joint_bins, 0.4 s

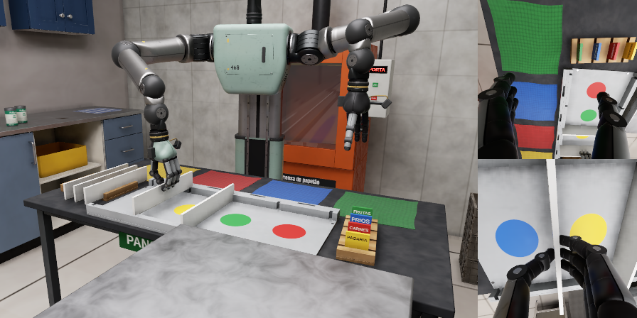R joints 85 32 -107 86 -64 0 64, 563 -167 75, 1 10 -99, 18 98 10, 1, tips 0 -11 144, 23 9 146, 0 9 146, -23 8 146. L joints 127 66 -132 110 -77 11 -62, 467 409 238, 1 -1 -100, 98 -20 1, 126, tips 0 76 145, 23 -74 147, 0 -74 147, -23 -74 147. Torso joints 815. Base. Camera 1622 367 460, -94 -25 -25, -26 96 1

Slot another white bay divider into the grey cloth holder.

128 128 128 128 128 128 128 0 128 128 128 128 128 128 128 128 128 128 128 128 128 128 128 128 128 128 128 255 128 128 128 128 128 128 128 128 128 128 128 128 128 128 128 128
